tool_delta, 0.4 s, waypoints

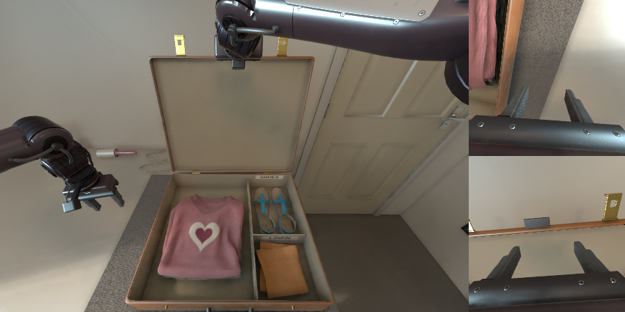R 11 115 582, 0 37 93, 100 0 0, 89. L -401 488 330, -1 100 9, -98 1 -21, 60. Base. Head 0 40. Camera 705, 0 65 76, 100 0 0

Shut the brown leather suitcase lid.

R525482520500507500503 L500500500 B500500500
